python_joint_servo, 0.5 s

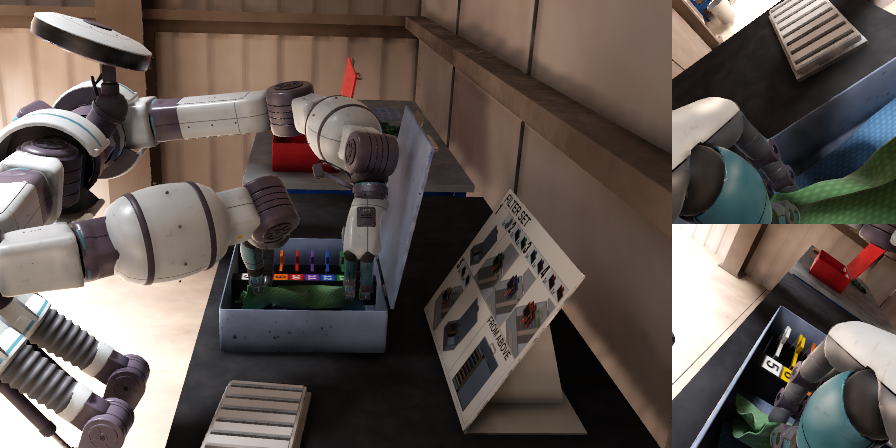R joints 116 90 -76 118 134 -73 -66, 510 -358 950, -1 17 -99, -1 99 17, 0, tips 22 54 150, 31 71 154, 6 67 152. L joints 134 -6 -94 69 109 -63 -19, 691 -361 947, -1 17 -98, 1 98 17, 0, tips 23 -52 151, 32 -69 154, 6 -64 152. Torso joints 307. Base. Camera 593 -1654 1535, 4 94 -34, 100 -3 3
right.servo_j([2.026, 1.565, -1.334, 2.068, 2.345, -1.281, -1.156])
right.gripper.move(0.000)
right.move_thumb(0.022, 0.054, 0.150)
right.move_index(0.031, 0.071, 0.154)
right.move_middle(0.006, 0.067, 0.152)
left.servo_j([2.340, -0.098, -1.635, 1.201, 1.904, -1.107, -0.327])
left.gripper.move(0.000)
left.move_thumb(0.023, -0.052, 0.151)
left.move_index(0.032, -0.069, 0.154)
left.move_middle(0.006, -0.064, 0.152)
torso.move(0.307)
base.move(0.000, 0.000, 0.000)

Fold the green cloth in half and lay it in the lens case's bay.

right.servo_j([2.009, 1.578, -1.339, 2.050, 2.346, -1.288, -1.194])
right.move_thumb(0.025, 0.076, 0.140)
right.move_index(0.029, 0.052, 0.146)
right.move_middle(0.006, 0.062, 0.149)
left.servo_j([2.324, -0.129, -1.636, 1.167, 1.891, -1.103, -0.332])
left.move_thumb(0.025, -0.078, 0.139)
left.move_index(0.029, -0.049, 0.145)
left.move_middle(0.006, -0.059, 0.150)
